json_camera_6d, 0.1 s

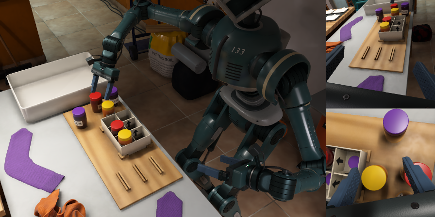R -262 -64 1367, -28 91 29, -80 -39 46, 68. L 149 163 973, -74 -17 65, 66 -10 74, 110. Base. Camera 993, 0 -76 -65
{"right": {"position": [-0.262, -0.064, 1.367], "rotation": [-0.529, 0.101, -0.843, -0.800, -0.391, 0.455], "gripper": 0.068}, "left": {"position": [0.149, 0.163, 0.973], "rotation": [0.061, -0.981, -0.186, 0.665, -0.099, 0.740], "gripper": 0.110}, "base": [0.000, 0.000, 0.000]}

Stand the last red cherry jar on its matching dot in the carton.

{"right": {"position": [-0.289, -0.086, 1.404], "rotation": [-0.606, 0.066, -0.793, -0.727, -0.452, 0.517], "gripper": 0.068}, "left": {"position": [0.149, 0.163, 0.973], "rotation": [0.061, -0.981, -0.186, 0.665, -0.099, 0.740], "gripper": 0.110}, "base": [0.000, 0.000, 0.000]}
